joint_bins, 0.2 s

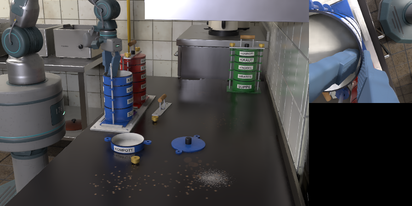R joints 16 13 124 0 43 -62, 427 -113 167, -1 0 -100, -72 69 1, 3. Torso joints 19. Base. Camera 770 -1426 505, -12 94 -32, 99 13 0

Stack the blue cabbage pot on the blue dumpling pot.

128 129 128 127 128 129 43 128 128 128 128
